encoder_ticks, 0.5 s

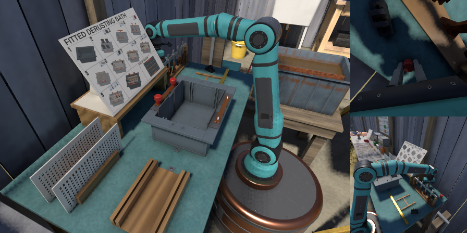R joints 2 12 91 0 77 -69, 774 -26 27, 0 0 -100, -92 39 0, 27. Base. Camera 84 910 639, 39 -65 -65, -86 -52 0
2073,2182,3085,2050,2921,1262,27,0,0,2048

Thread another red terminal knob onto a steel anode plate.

2083,2180,3051,2048,2958,1252,0,0,0,2048
